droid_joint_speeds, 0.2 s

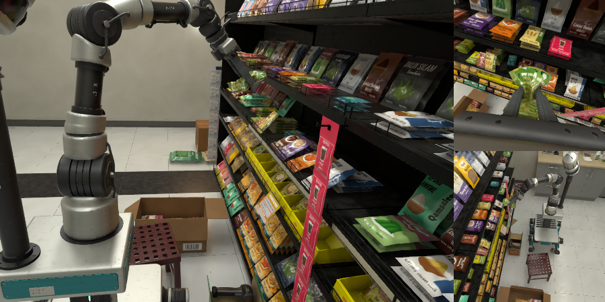R joints 6 7 -45 82 -16 57 34, 343 -479 1148, 13 -65 -75, -98 -20 0, 33. Torso joints 15. Camera -768 -196 1311, 92 -19 -35, -18 -98 6

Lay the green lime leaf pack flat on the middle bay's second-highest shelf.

[0.04, -0.27, -0.11, 0.04, -0.39, -0.07, 0.09, 0.75, 0.000]
